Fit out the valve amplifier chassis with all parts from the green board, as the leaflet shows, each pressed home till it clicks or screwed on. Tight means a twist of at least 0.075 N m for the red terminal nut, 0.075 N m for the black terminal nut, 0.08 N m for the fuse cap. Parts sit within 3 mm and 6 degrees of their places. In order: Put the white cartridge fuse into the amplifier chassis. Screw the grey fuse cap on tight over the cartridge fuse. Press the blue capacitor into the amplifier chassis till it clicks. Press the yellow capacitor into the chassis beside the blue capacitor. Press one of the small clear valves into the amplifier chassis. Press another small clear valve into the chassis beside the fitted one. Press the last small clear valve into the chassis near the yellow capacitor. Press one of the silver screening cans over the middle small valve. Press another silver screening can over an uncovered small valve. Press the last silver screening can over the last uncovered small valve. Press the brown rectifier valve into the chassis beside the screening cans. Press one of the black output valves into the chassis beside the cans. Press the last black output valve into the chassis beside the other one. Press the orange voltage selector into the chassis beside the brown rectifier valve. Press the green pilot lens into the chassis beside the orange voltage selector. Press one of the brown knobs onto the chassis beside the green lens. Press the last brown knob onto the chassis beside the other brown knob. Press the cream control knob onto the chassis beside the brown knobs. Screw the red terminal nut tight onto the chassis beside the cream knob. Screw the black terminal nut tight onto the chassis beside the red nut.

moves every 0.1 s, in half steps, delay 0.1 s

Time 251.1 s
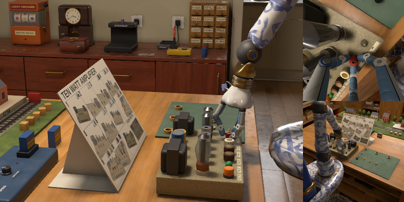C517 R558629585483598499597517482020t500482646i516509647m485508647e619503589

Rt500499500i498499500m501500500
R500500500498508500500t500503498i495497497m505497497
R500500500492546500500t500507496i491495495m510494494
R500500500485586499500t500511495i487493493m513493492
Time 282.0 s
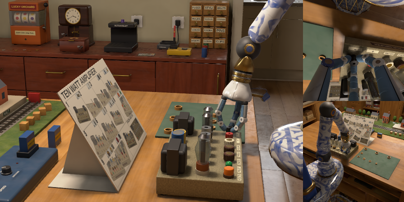C517 R560629598481597487452480415015t500486645i514508646m487509646e623505609

R498500499485536495500
R498500499483558490500t500507497m512491492
R498502499480582486500e491496479
R498502499480596484500
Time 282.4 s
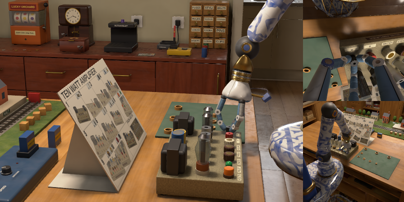C517 R561629598481597483429475434015t500486645i514508646m487509646e622505609

R498500499479598482500t500507498i486497494
R498500499479596482500
R498502499479596482500
R498502499481598482500
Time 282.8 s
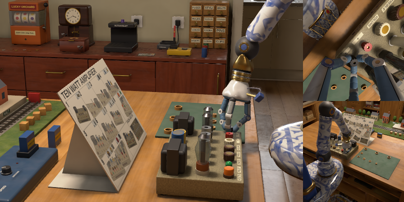C517 R560629598481597482402483510015t500485646i514508646m487508645e621504604

R498502500481598482500
R498502500480598484500e499500504
R498502500480598484500m511492494
R498502500479596482500e499502506
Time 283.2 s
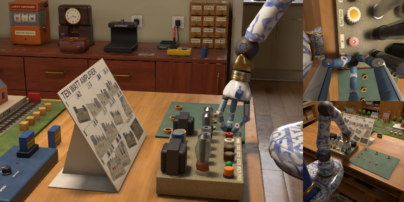C517 R560629598481597482434500575015t500485646i514508646m487508644e620504603

R500502498481596482500
R500502500481598482500t500509496m510493496e499500504
R500502500479596482500
R500502500479596482500
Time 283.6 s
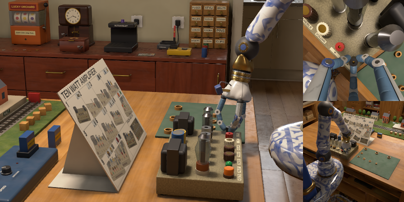C517 R560629598481597483501518598015t500484647i514507646m487507644e620504603

R500502498481596482500t500507497i490498496m508495497e501502504
R500502498481596482500t500503499i497500499m503498499
R500502500482590484500t500499500i501500501m500500499
R500500500488558491500i501501500m499501499e499500504
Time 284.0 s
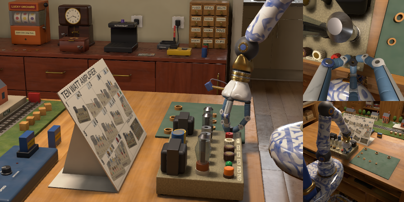C517 R560629598481597483560525576016t500483647i514507646m486507645e620504603

R500498500495522497500t500498499i502501500
R502494500500500500500t500498500i502502500m498501500
R502490500502490501500t500496500i503503500m497501500
R502488501503478505500t500497500i502502500
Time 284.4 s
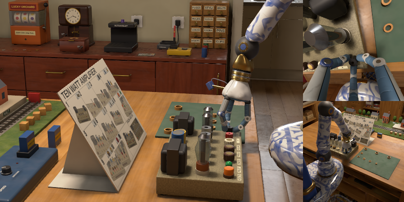C517 R560629598481597483577526558021t500481647i517509646m485509645e621503601

R501488504506468507500t500497500m499500501
R500492502508458506500i501501500m499501501
R500494500510450508500t500500499m499501501
R500496502510448510500m499501501
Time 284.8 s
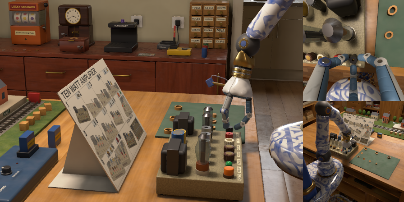C517 R561627598481597482558526577027t500477647i518510646m482510645e623503599

R502496500511444512500
R502496500514426515500
R500498502519406518500
R500498502521396520500
